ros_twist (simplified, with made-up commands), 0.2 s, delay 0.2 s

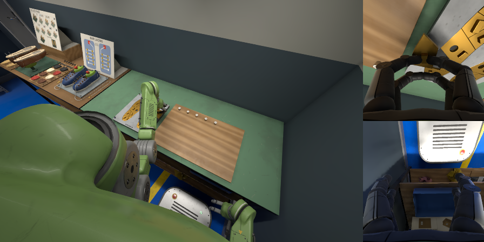R 189 -188 686, 0 0 -100, 0 100 0, 126, tips 18 -74 147, 18 74 147, -18 74 147, -18 -74 147. L 520 427 879, 24 11 -96, -47 88 -2, 6, tips 18 12 130, 18 -10 131, -18 -6 129, -18 5 129. Base. Head 27 54. Camera 96 34 1534, 52 26 -81, 46 -89 0

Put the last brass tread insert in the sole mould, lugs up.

right_twist: {linear: {x: 0.000, y: 0.000, z: 0.000}, angular: {x: 0.00, y: 0.00, z: 0.00}}
right_gripper: {position: 0.126}
right_thumb: {thumb_x: 0.000, thumb_y: 0.000, thumb_z: 0.000}
right_index: {index_x: 0.000, index_y: 0.000, index_z: 0.000}
right_middle: {middle_x: 0.000, middle_y: 0.000, middle_z: 0.000}
right_ring: {ring_x: 0.000, ring_y: 0.000, ring_z: 0.000}
left_twist: {linear: {x: 0.030, y: 0.066, z: -0.047}, angular: {x: -0.01, y: 0.00, z: -0.10}}
left_gripper: {position: 0.000}
left_thumb: {thumb_x: 0.000, thumb_y: 0.000, thumb_z: 0.000}
left_index: {index_x: 0.000, index_y: 0.000, index_z: 0.000}
left_middle: {middle_x: 0.000, middle_y: 0.000, middle_z: 0.000}
left_ring: {ring_x: 0.000, ring_y: 0.000, ring_z: 0.000}
cmd_vel: {linear: {x: 0.000, y: 0.000}, angular: {z: 0.00}}
head: {pan: 0.00, tilt: 0.00}
